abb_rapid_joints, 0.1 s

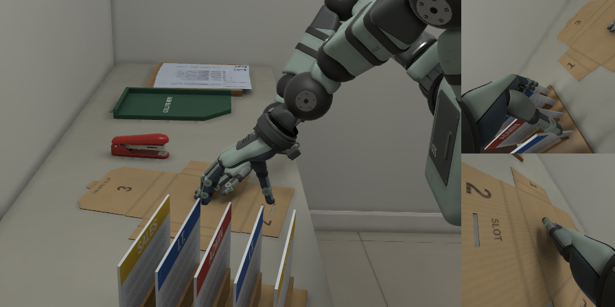R joints 129 34 11 116 -3 11 -55, 489 -198 -12, 0 6 -100, 87 49 3, 25, tips 46 87 63, 22 120 81, 3 130 84, -15 121 82. L joints 152 19 43 128 47 2 8, 458 118 156, 0 0 -100, -100 0 0, 81, tips 13 10 103, 18 -89 104, 3 -89 105, -11 -90 102. Torso joints 589. Base. Camera 386 961 579, 10 -92 -38, -99 -11 3
T_ROB_R: MoveAbsJ [129.0,33.9,11.3,116.1,-3.1,10.8,-54.9], vmax, fine, tool0;
T_ROB_R: g_MoveTo 25.2;
T_ROB_R: Set_thumb [46.4,87.4,62.7];
T_ROB_R: Set_index [22.3,120.3,81.4];
T_ROB_R: Set_middle [3.3,129.9,84.1];
T_ROB_R: Set_ring [-15.3,121.2,82.2];
T_ROB_L: MoveAbsJ [151.9,19.5,43.4,127.6,46.6,1.7,7.5], vmax, fine, tool0;
T_ROB_L: g_MoveTo 80.6;
T_ROB_L: Set_thumb [12.6,10.3,103.3];
T_ROB_L: Set_index [17.7,-89.0,104.3];
T_ROB_L: Set_middle [3.4,-89.5,105.3];
T_ROB_L: Set_ring [-10.5,-90.1,102.1];
Set_torso [588.7];
Set_base [0.0,0.0,0.0];

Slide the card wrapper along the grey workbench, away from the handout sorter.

T_ROB_R: MoveAbsJ [131.8,38.0,6.1,118.2,-4.6,7.4,-61.3], vmax, fine, tool0;
T_ROB_R: g_MoveTo 10.1;
T_ROB_R: Set_thumb [46.6,87.1,62.5];
T_ROB_R: Set_index [22.4,120.5,81.5];
T_ROB_R: Set_middle [1.7,121.5,92.6];
T_ROB_R: Set_ring [-14.6,120.2,83.3];
T_ROB_L: MoveAbsJ [151.9,19.4,43.5,127.5,46.6,1.6,7.5], vmax, fine, tool0;
